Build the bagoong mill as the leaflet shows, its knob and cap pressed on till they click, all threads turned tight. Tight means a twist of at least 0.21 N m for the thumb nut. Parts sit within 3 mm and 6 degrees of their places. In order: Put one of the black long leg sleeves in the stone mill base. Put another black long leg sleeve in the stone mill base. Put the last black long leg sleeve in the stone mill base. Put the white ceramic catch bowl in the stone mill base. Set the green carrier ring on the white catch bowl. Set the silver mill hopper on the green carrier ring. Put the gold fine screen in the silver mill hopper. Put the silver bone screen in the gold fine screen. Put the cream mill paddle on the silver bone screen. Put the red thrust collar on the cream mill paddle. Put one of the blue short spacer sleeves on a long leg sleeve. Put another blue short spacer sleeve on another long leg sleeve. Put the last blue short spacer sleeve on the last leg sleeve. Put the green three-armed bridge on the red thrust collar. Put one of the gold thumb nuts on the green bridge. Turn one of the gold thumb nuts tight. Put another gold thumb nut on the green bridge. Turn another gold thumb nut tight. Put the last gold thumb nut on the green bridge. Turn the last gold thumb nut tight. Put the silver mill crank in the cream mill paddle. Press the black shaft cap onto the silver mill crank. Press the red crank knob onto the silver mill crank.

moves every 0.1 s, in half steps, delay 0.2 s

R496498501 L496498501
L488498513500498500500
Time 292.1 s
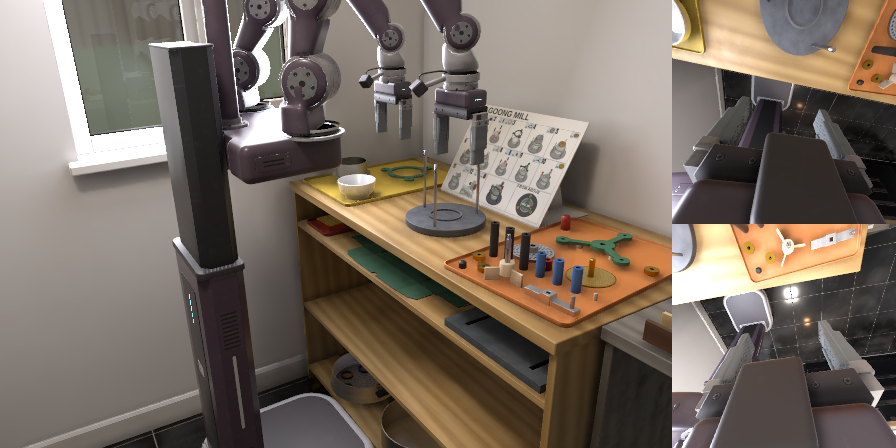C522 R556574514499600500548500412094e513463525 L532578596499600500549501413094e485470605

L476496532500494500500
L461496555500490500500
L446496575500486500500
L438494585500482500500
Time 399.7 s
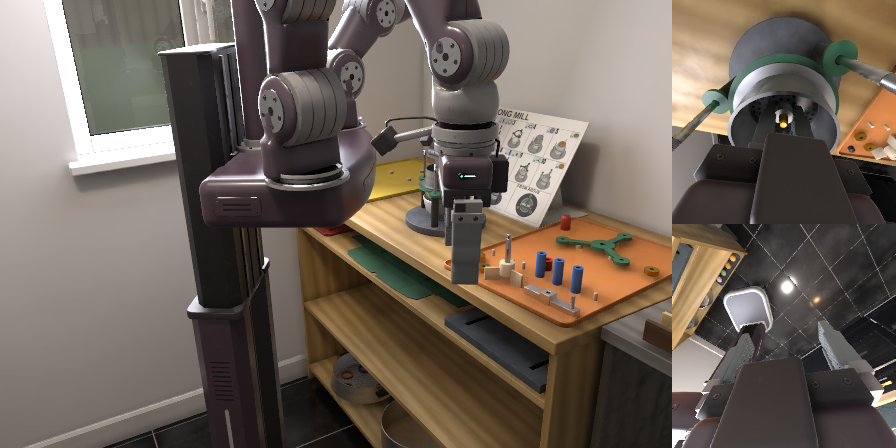C522 R533574397499600500488500401094e504464431 L568619610498600499553500415025e547499591

L498498500500500500512
hold
hold
hold
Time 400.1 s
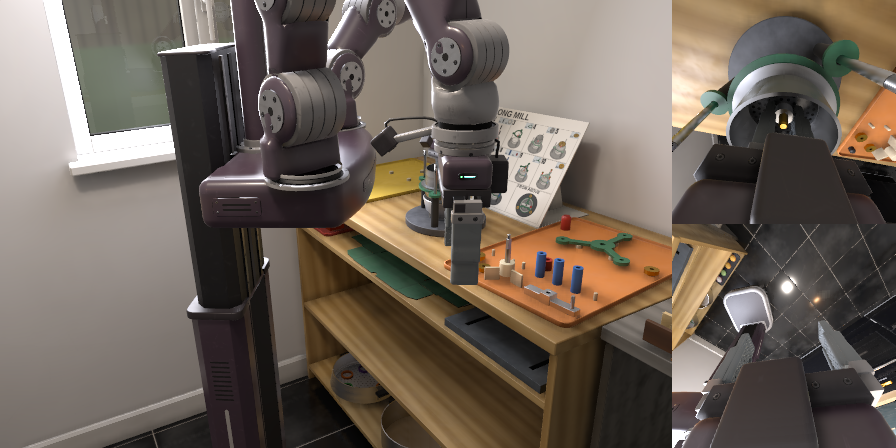C522 R533574397499600501488500401094e504464431 L568619610498600499553500415025e547499591

L498498498
hold
hold
hold
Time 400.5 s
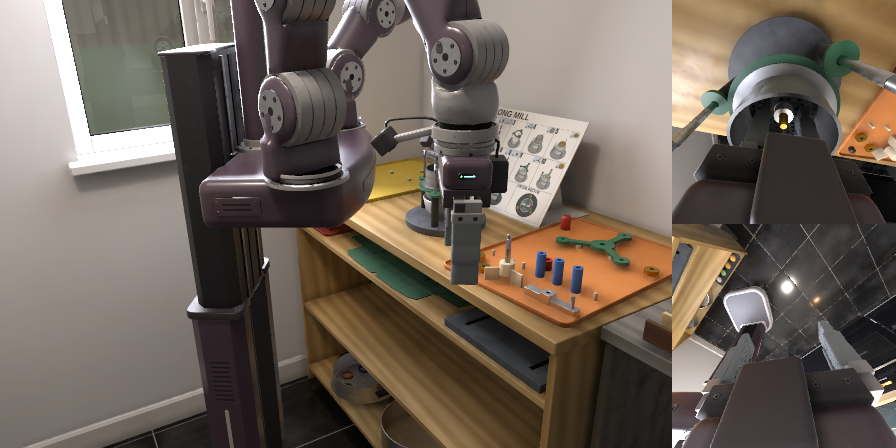C522 R533574397499600501488500401094e504464431 L568619610498600499553500415037e547499591

L500476500
L500450498500496500500
L499426494500494500500
L501414484500492500500
L507420458500488500500
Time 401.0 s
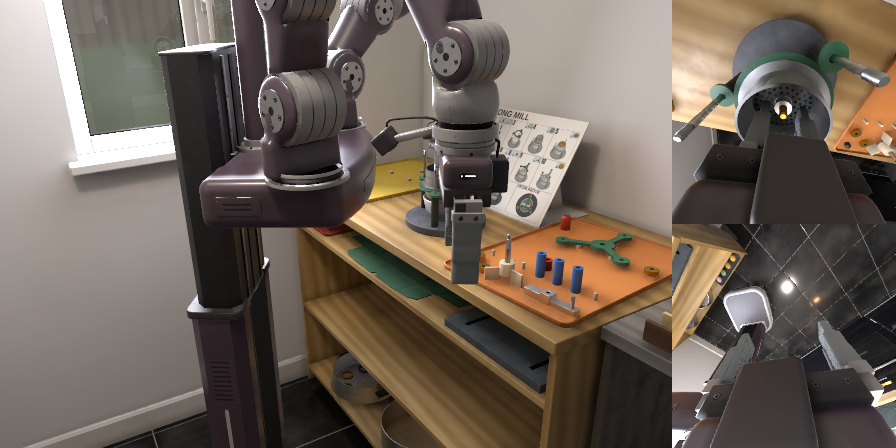C522 R533574397499600500488500401094e504464431 L568609610498600499555500417037e544491588

L514436430500484500490
L518468410500480500500
L520496400498480500500
L521510395498480500500
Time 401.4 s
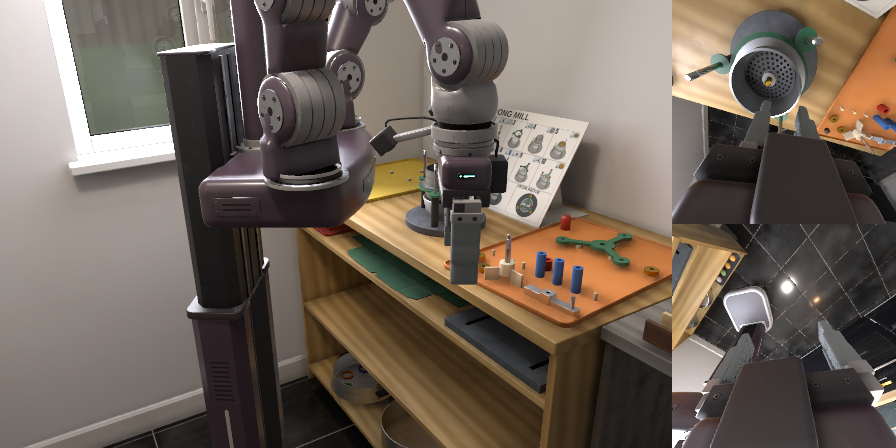C522 R533574396499600500488500401094e504464431 L571596596498600500565501424027e542480576

L521514395498480498500
L519514396498480498500
L519514396500482498500
L518516394500482498500
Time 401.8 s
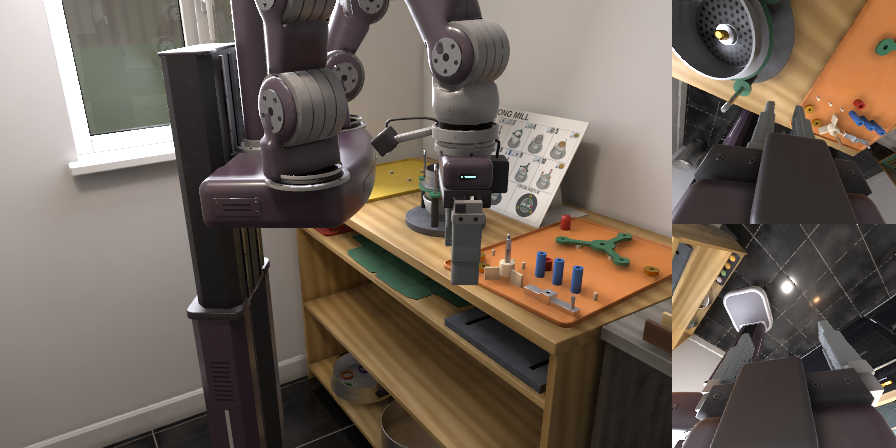C522 R533574396499600500488500401094e504464431 L576599571498600500577501436027e547480563

L518516394498480498500
L520516393498480498500
L521516395498480500500
L519516396498480500500
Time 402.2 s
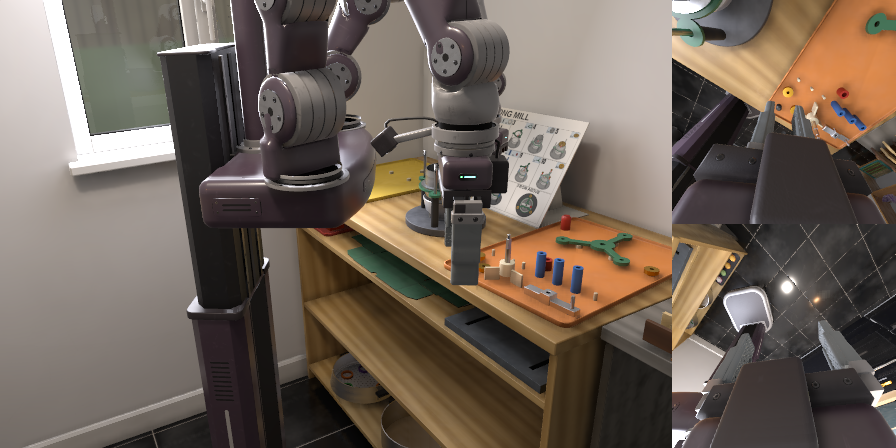C522 R533574396499600500488500401094e504464431 L580603551499600501584501446027e552482548

L519516398498482498500
L517530404498482498500
L513546416498482498500
L509556445498486498500
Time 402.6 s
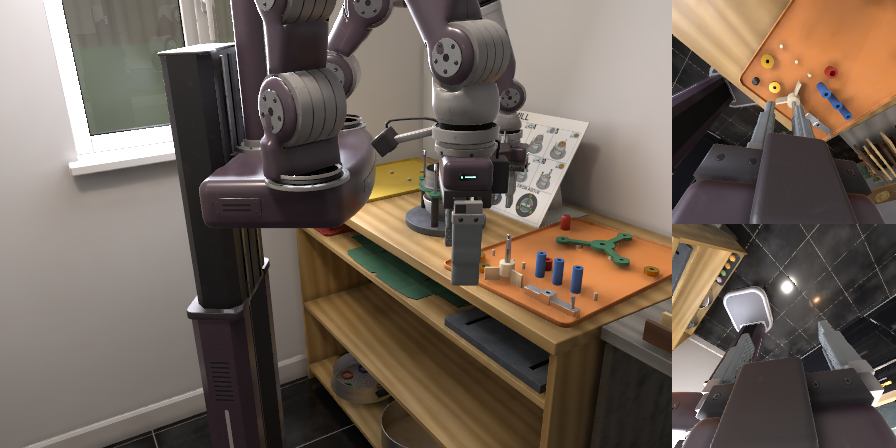C522 R533574396499600500488500401094e504464431 L585607529499600501591502459027e556488534

L503558475498490498500
L500546492498494498500
L498530500498496498500
L496514501
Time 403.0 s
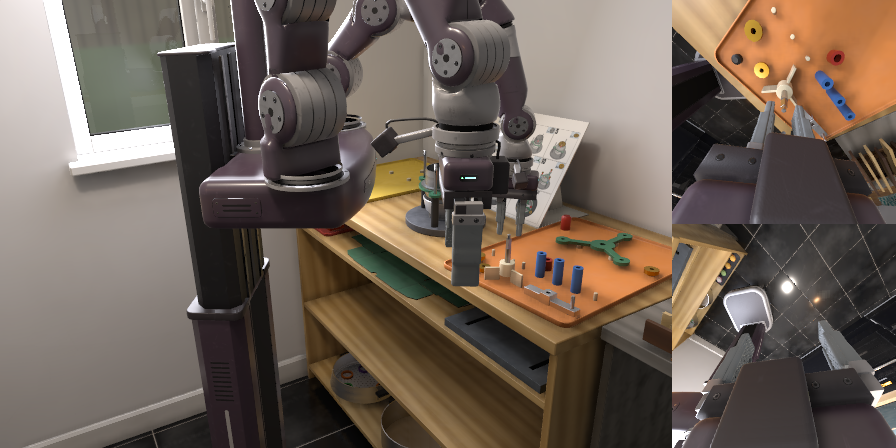C522 R533574396499600501488501401094e504464431 L586619521499600500594501467027e561498528

hold
hold
L498498502
hold
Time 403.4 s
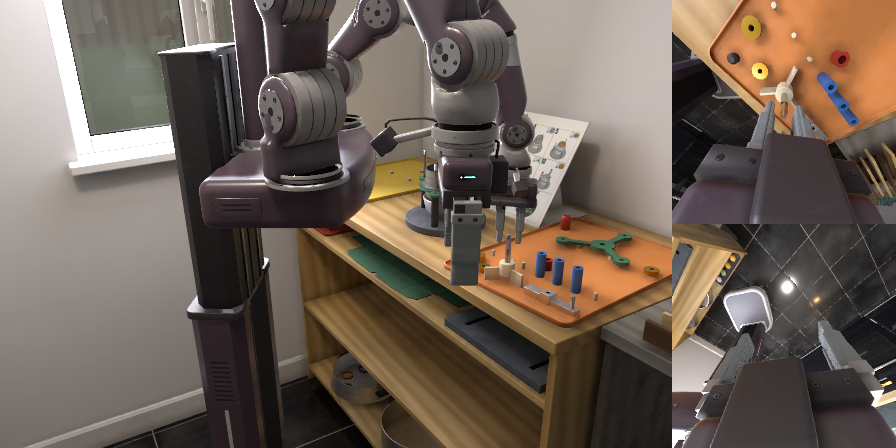C522 R533574396499600501488501401094e504464431 L586621521499600500595501468027e561499527

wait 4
L498500502
hold
hold
hold
L498516502
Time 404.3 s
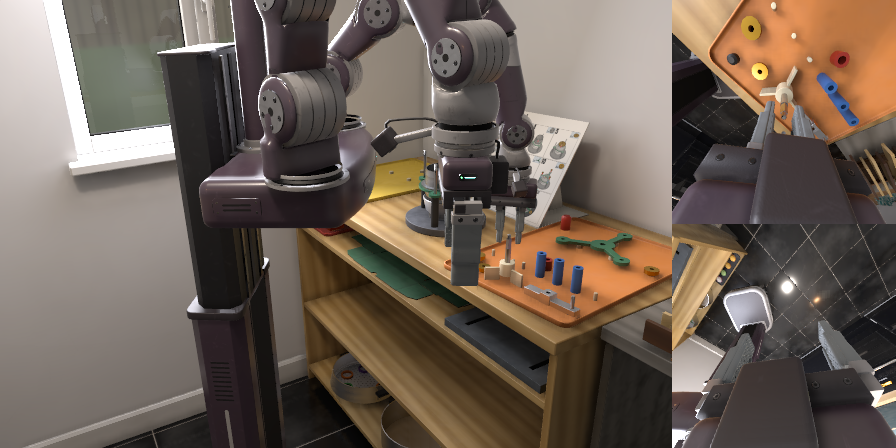C522 R533574396499600501488501401094e504464431 L586621521499600500595500468027e561499528

L498534502
L498542502
L498542502
L498530502
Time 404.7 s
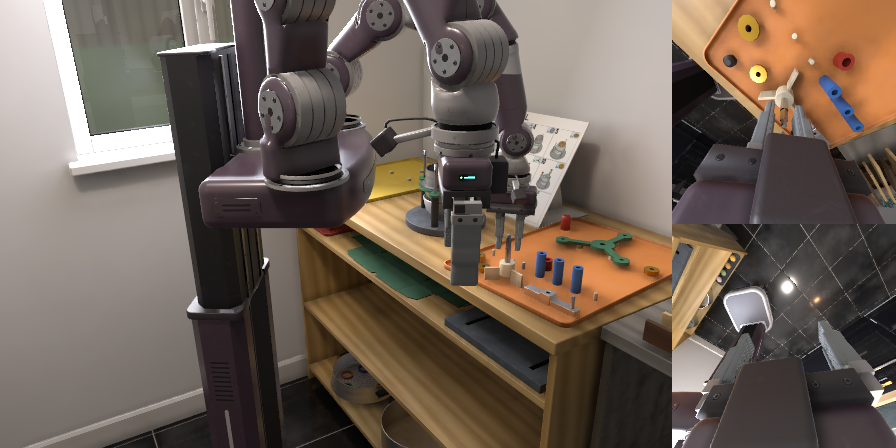C522 R533574396499600501488501401094e504464431 L586629521499600500595501468027e564505527

L498518502
hold
L498500500
L498498500502500500500
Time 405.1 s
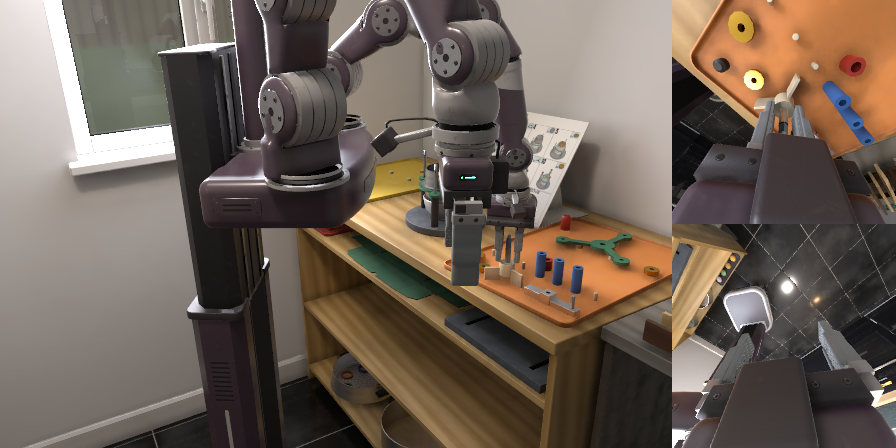C522 R533574396499600501488501401094e504464431 L586633521499600500595501468027e565509527

L498500500502500500473
hold
L498498502
hold
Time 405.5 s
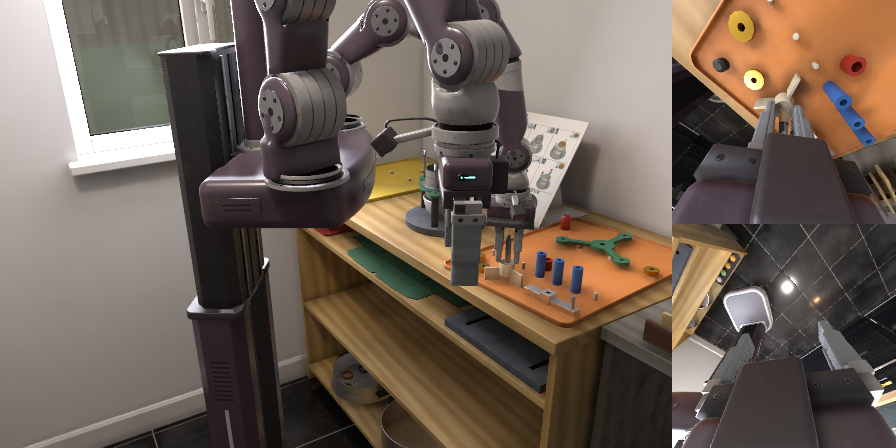C522 R533574396499600501488501401094e504464431 L586633521499600501595501468011e565509526

hold
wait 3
L498476502
L498450502
L496426511500496500500
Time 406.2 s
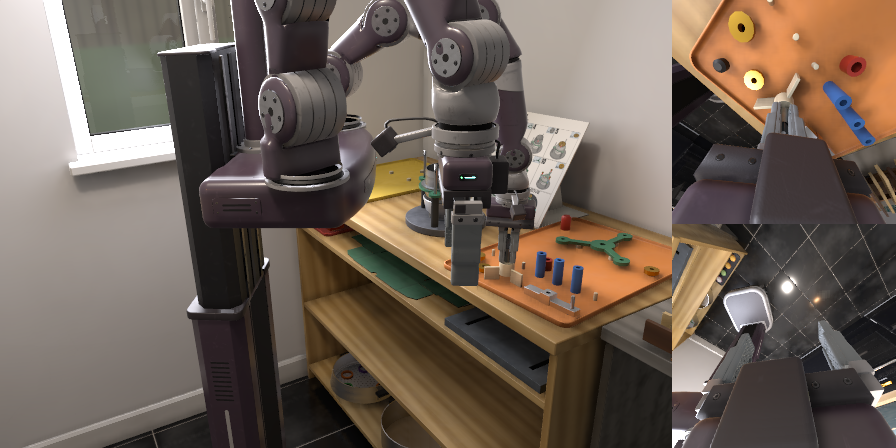C522 R533574396499600501488501401094e504464431 L586631521500600501595501468011e565508527

L493412524500492500500
L488416550500484500500
L483430575500474502500
L483444592500470502500
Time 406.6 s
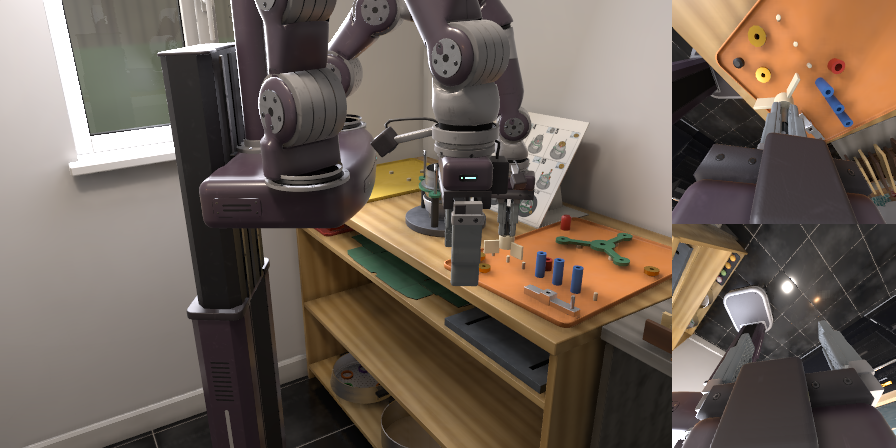C522 R533574396499600501488501401094e504464431 L585613527500600500597500474011e558492532

L480454598500468502500
L478458599502466502500
L476458601502464502500
L476456601502466500500
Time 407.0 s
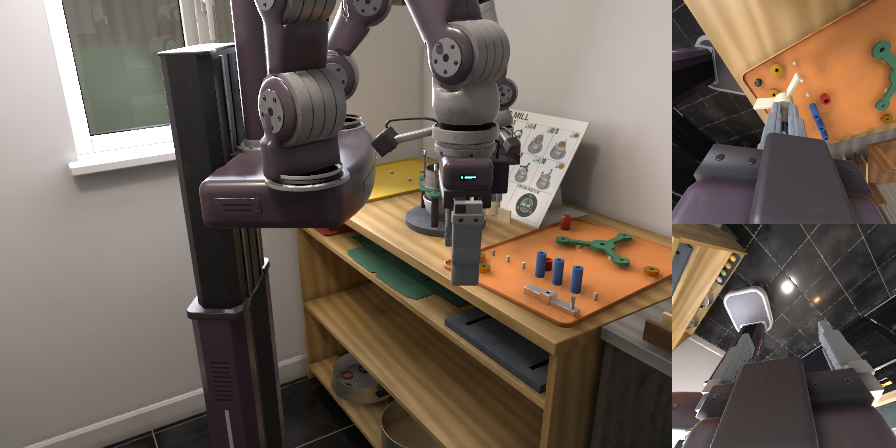C522 R533574396499600501488501401094e504464431 L581603547500600500600500498011e552482546

L478458599502466500500
L478458599502466502500
L478458599502466502500
L476456599502466502500
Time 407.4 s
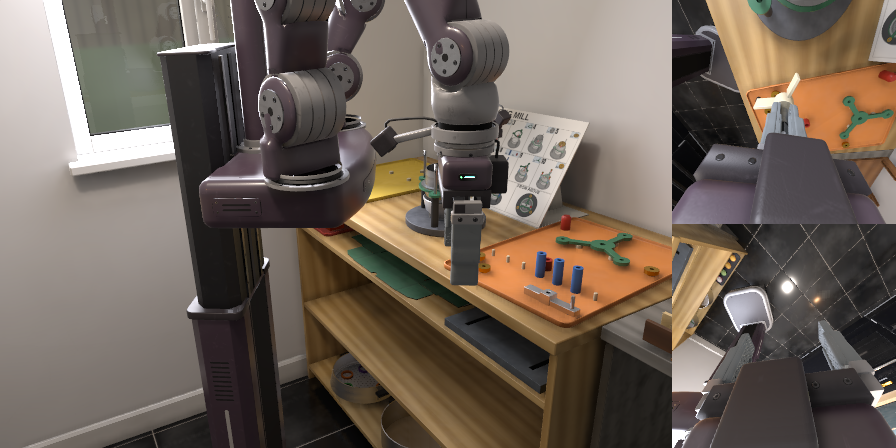C522 R533574396499600501488501401094e504464431 L576592571500600500596500527011e544476559

L476456601502466502500
L478458599502466502500
L478460599502466500500
L478470599500464500500
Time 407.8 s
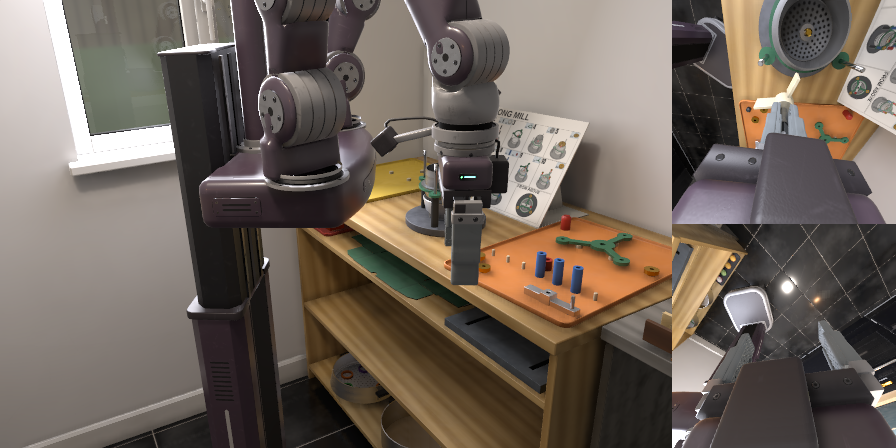C522 R533574396499600501488501401094e504464431 L572584590499600500588501548011e536472568

L479486594500464502500
L483518565502470502500
L491546533502478500500
L497544513502486500500
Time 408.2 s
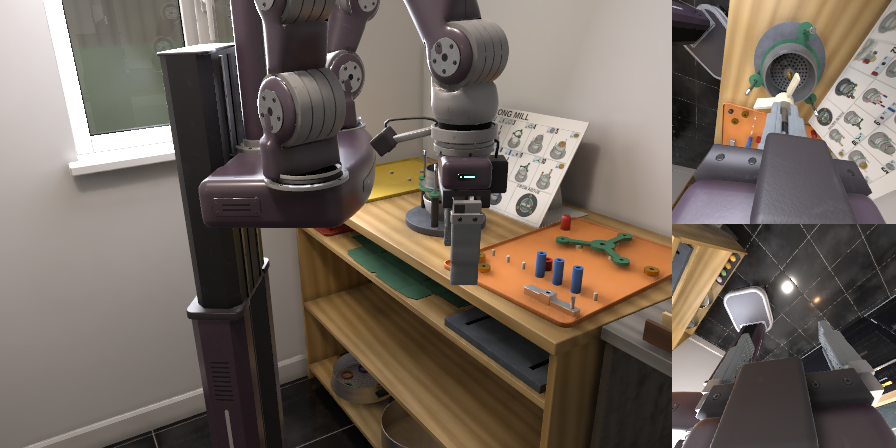C522 R533574397499600501488501401094e504464431 L568582609499600499573501569011e534474578

L498528502
L500512498
hold
hold
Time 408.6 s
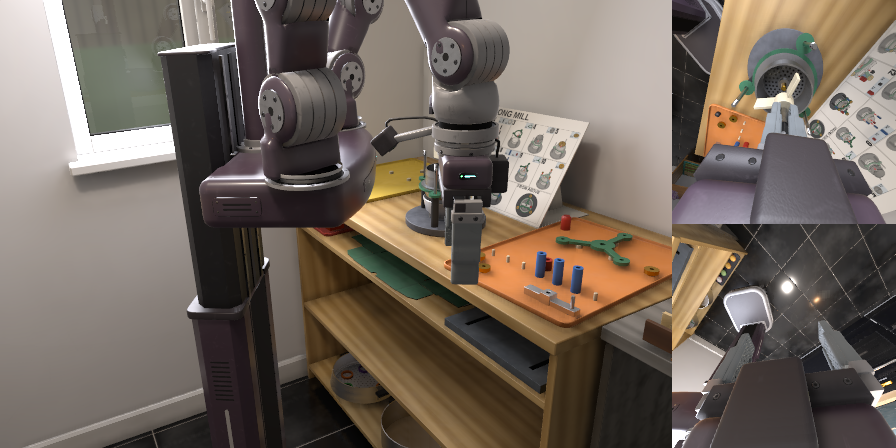C522 R533574397499600501488500401094e504464431 L568589610499600500568501573011e536478581

hold
hold
L498498500
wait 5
L498512498500498500500
L500526498502498500500
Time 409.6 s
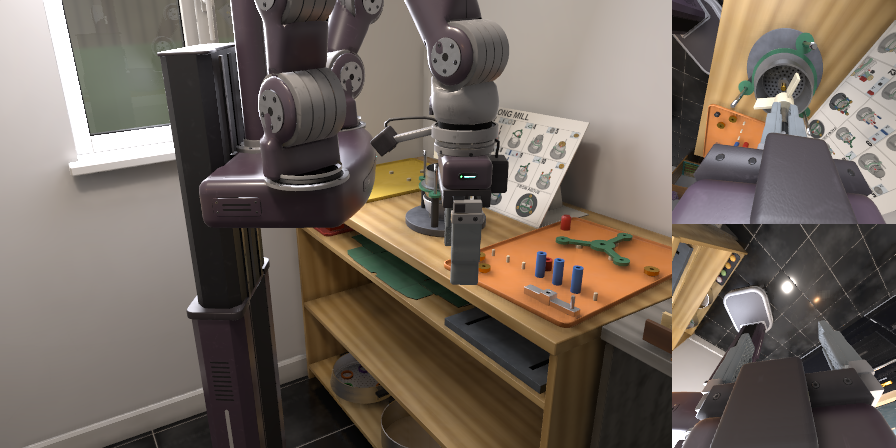C522 R533574397499600501488500401094e504464431 L568589610499600500568501573011e536478581

L500532498
L498530498
L498524500
L498516500
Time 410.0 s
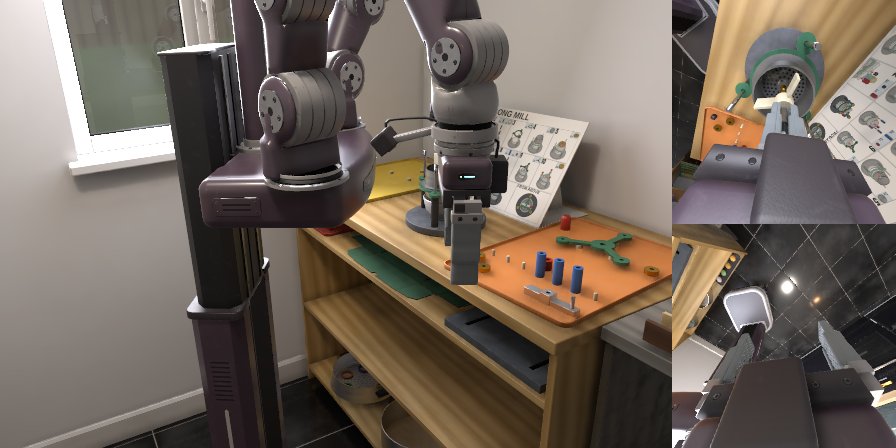C522 R533574397499600501488500401094e504464431 L568595610499600501568500574011e539482583

L498506498
L498500498
hold
hold
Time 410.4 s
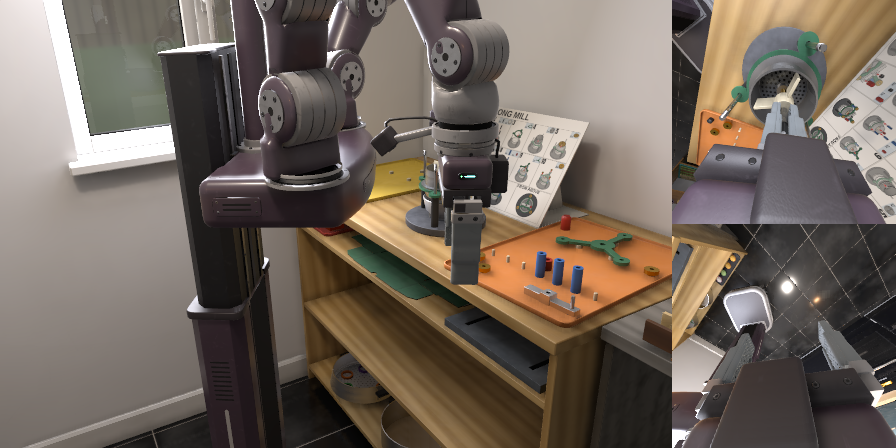C522 R533574397499600500488500401094e504464431 L568599610499600501568500574011e540484584

hold
hold
L498498498
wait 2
L498512498
L498526498
L500526498
L500520500
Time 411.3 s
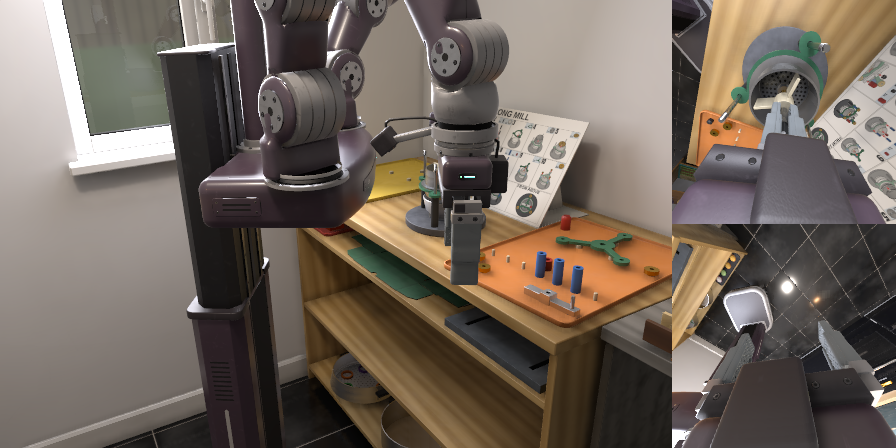C522 R533574396499600501488500401094e504464431 L568602610499600501568500574011e541486585

L500518500
L500518500
L500516500
L498512500
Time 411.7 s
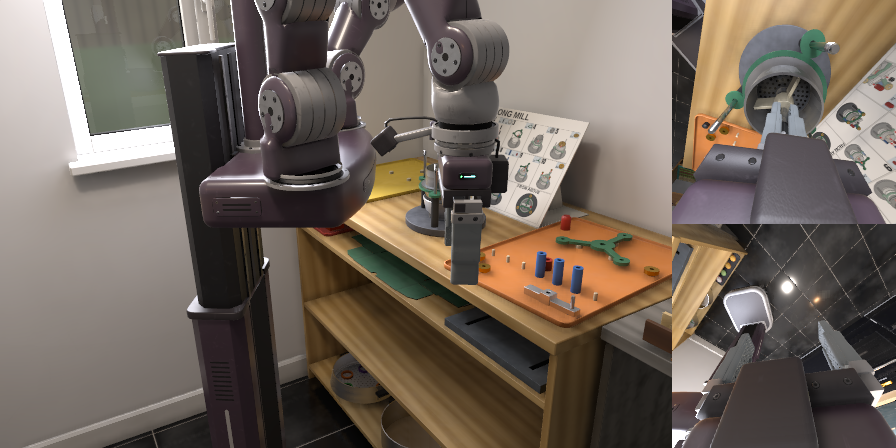C522 R533574397499600501488500401094e504464431 L568607610499600501568500574011e543489586

L498506500
hold
hold
L498500500500500500512
hold
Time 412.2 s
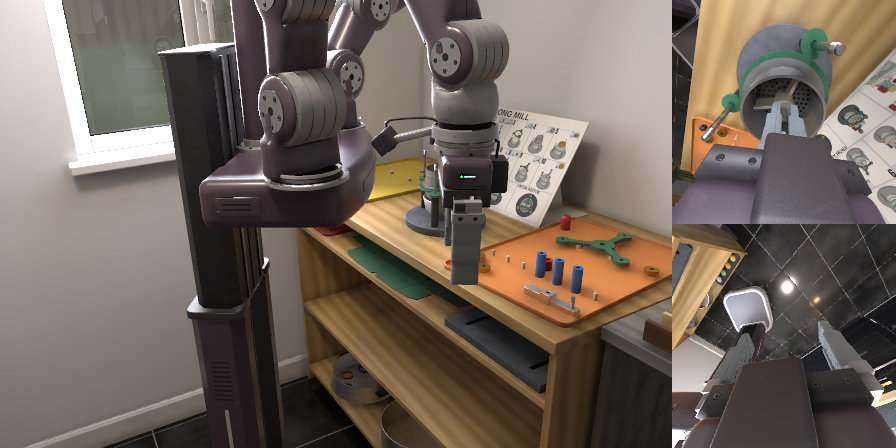C522 R533574397499600501488500401094e504464431 L568609610499600501568500574011e544491587

hold
hold
hold
hold
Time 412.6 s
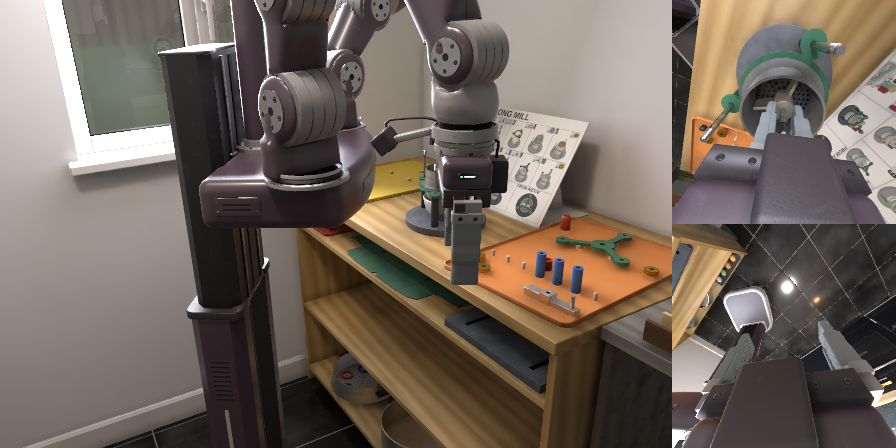C522 R533574397499600500488500401094e504464431 L568609610499600501568500574023e544491587

L498476498500502500500
L500452498500504500500
L501430494500506500500
L505416487500510500500
L520432461500518500500
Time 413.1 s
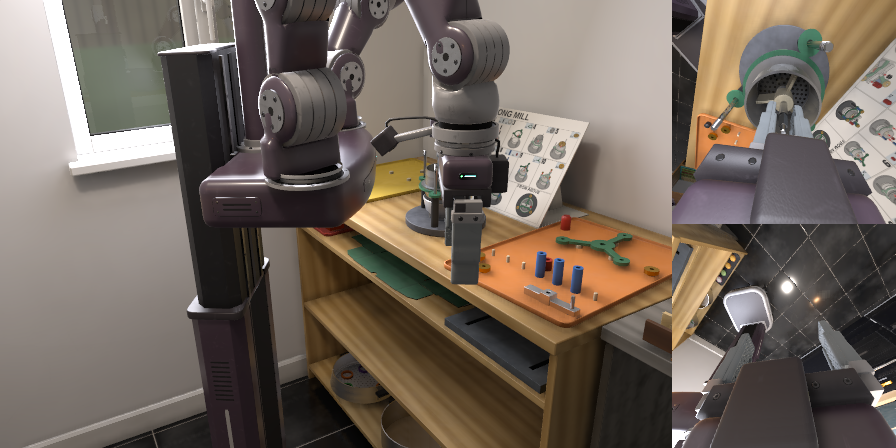C522 R533574397499600500488500401094e504464431 L568600610499600501570500572023e540484584

L535462433498524500516
L543502421498526500500
L544532419498524500500
L544546417498522500500
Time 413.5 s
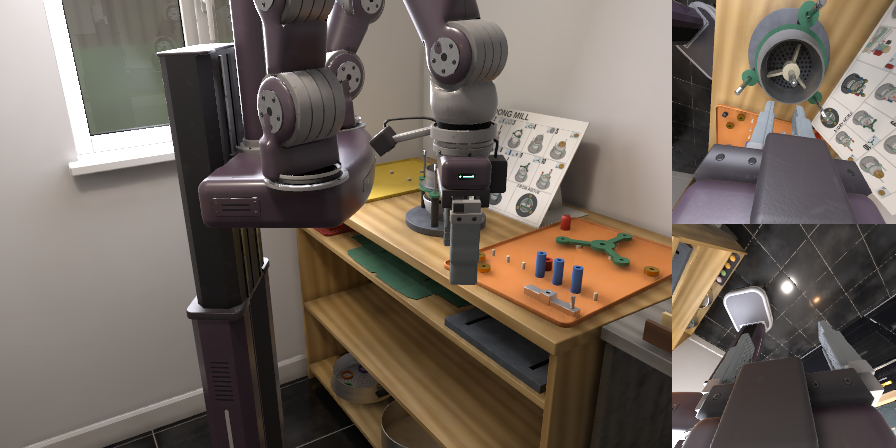C522 R533574396499600500488500401094e504464431 L575591598499600501580500560039e541479574

L544550417498522500500
L542548420500524498500
L542548418500524498500
L542548418498522498500
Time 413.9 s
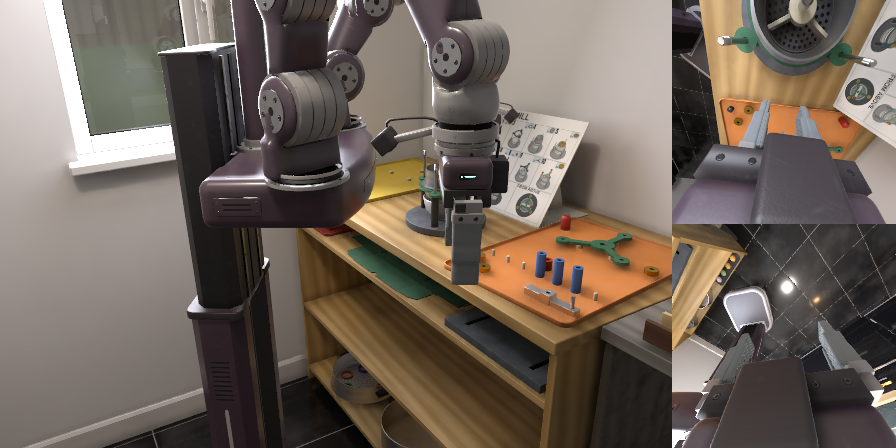C522 R533574397499600500488500401094e504464431 L585602580499600501589501545039e552486566

L542550420498522498500
L542550420498522498500
L542550418498522498500
L542548418498524498500
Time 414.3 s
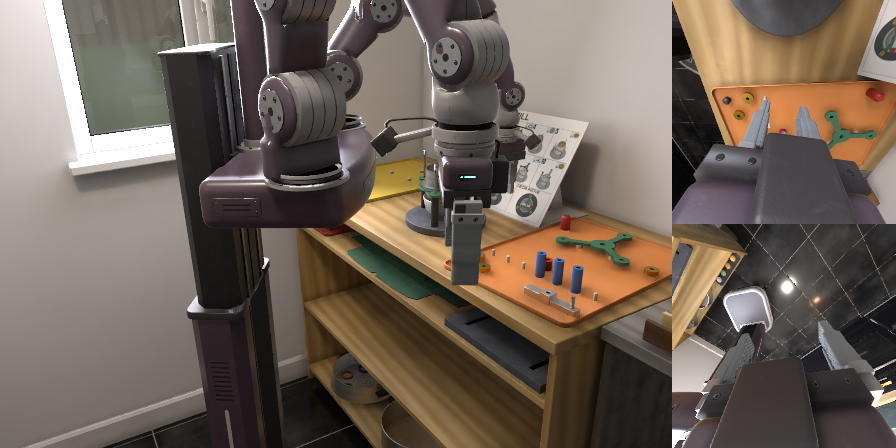C522 R533574396499600500488500401094e504464431 L596614560499600501596501527039e561495556

L540548418500524498500
L540548420500522498500
L539546424498520498500
L533540434498518498500
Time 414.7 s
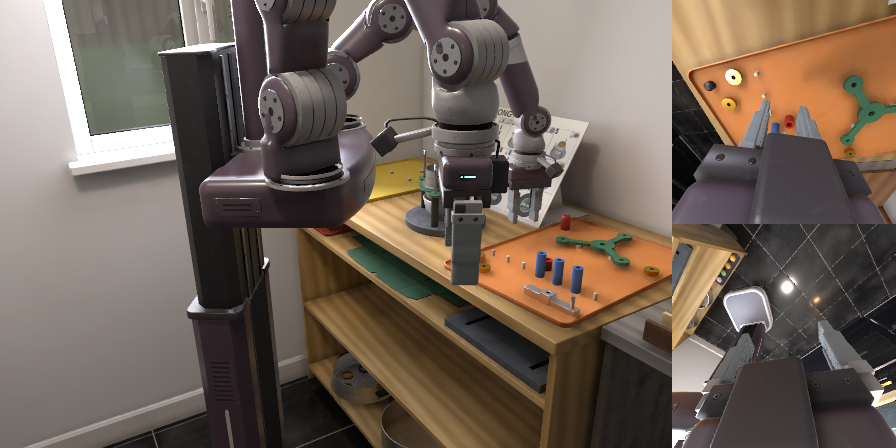C522 R533574396499600501488500401094e504464431 L605625542499600501599501510039e568507544

L528532447498516498500
L519522463498512498500
L510512478500506498500
L502506491500502498500
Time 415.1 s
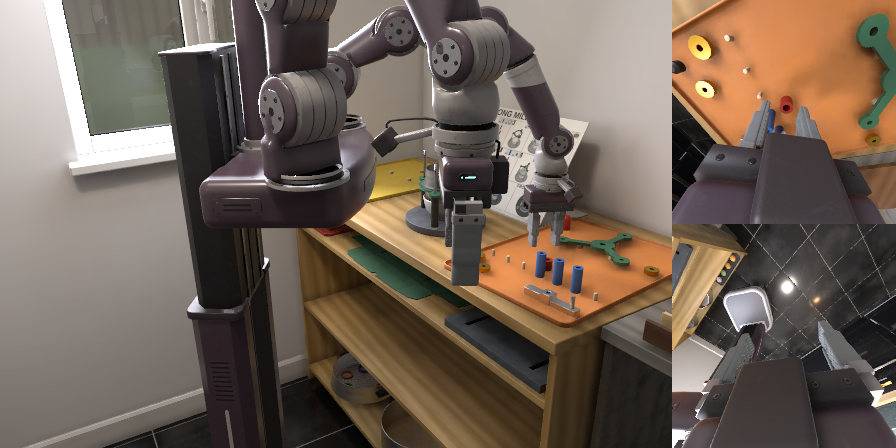C522 R533574396499600501488501401094e504464431 L611631533499600500600501500039e571517537

L500502498
hold
hold
hold
hold
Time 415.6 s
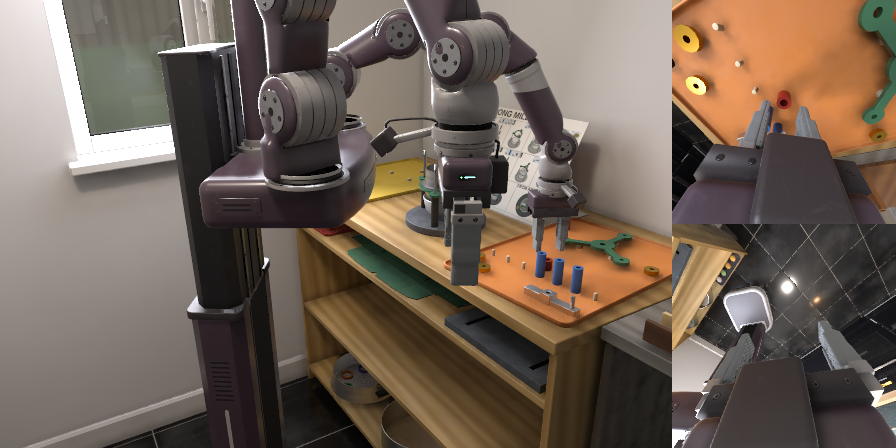C522 R533574396499600501488501401094e504464431 L611632531500600500600500500039e572518536

hold
L498498502
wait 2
L498516502
L498534500
L498540500
L498540500
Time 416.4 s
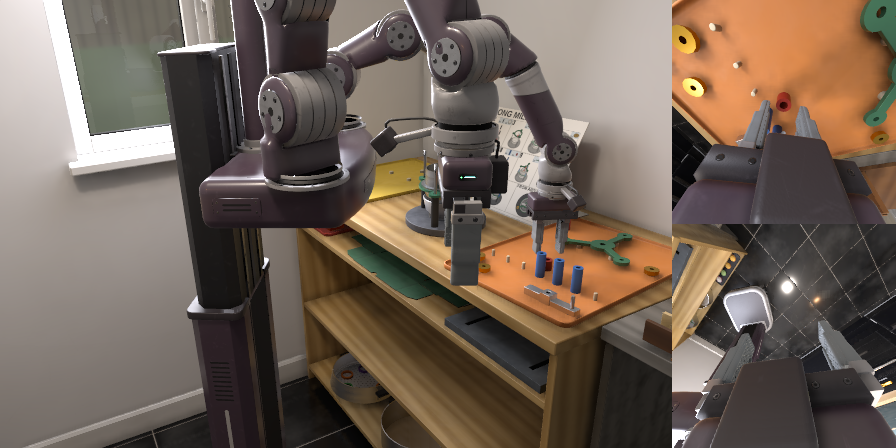C522 R533574396499600501488501401094e504464431 L611636531499600500600501500039e572521536

L498530502
L498518502
hold
L498500500
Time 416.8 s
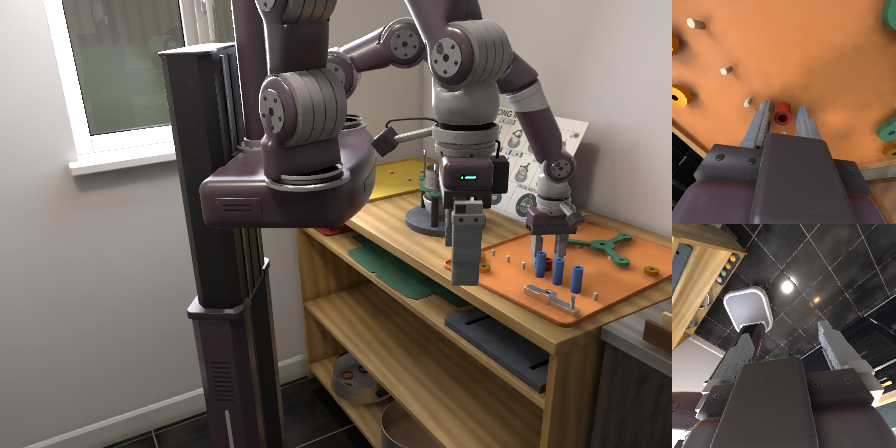C522 R533574396499600501488501401094e504464431 L611643532499600500600501500039e573528536

hold
L498498500500500500461
hold
hold
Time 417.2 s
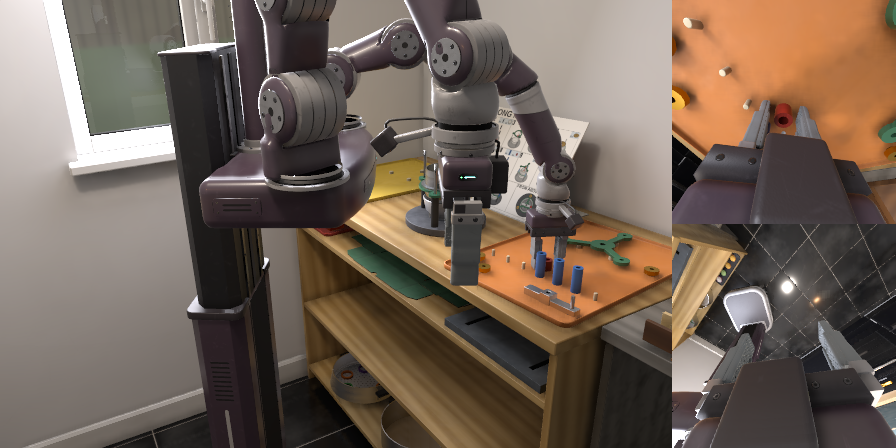C522 R533574396499600501488501401094e504464431 L611643531499600500600501500035e573528536

hold
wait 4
L498476500
L497450503
L491428516500502500500
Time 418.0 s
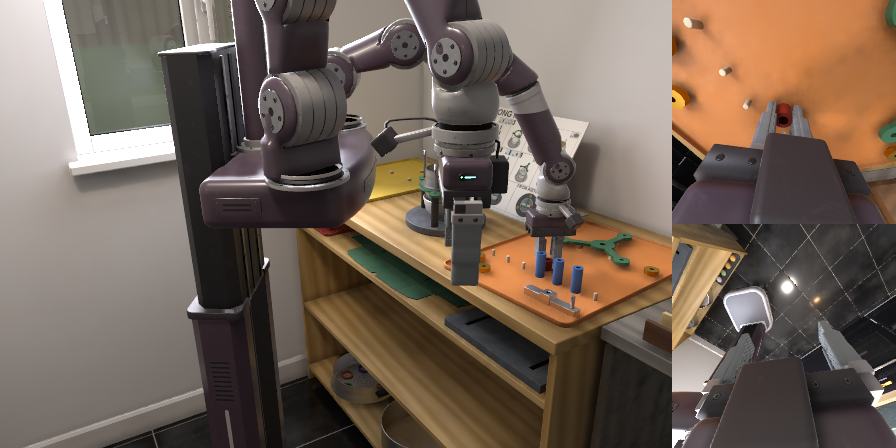C522 R533574396499600501488501401094e504464431 L611641531500600500600500500023e573526536

L483418534
L472428559498504502500
L462444580498506502500
L458454591498506502500
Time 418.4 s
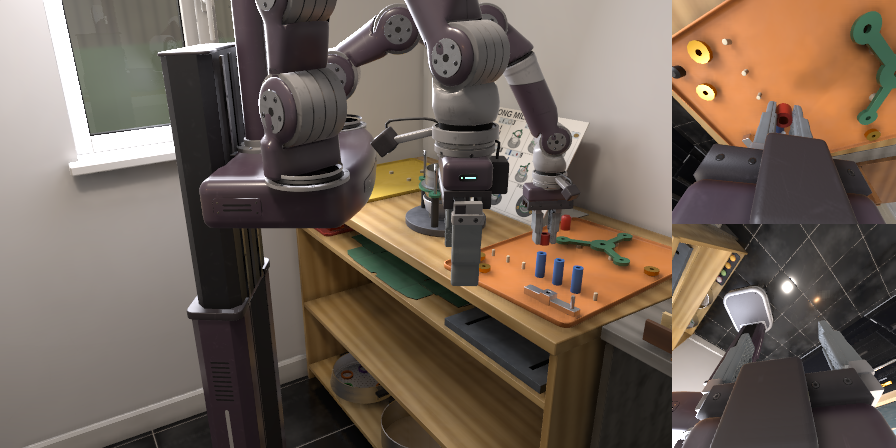C522 R533574396499600501488501401094e504464431 L608625539500600500600500498023e569510541

Re500502500 L456456593500506502500e480448561
L454456593500506500500
L454456592500508500500
L454454592500508502500
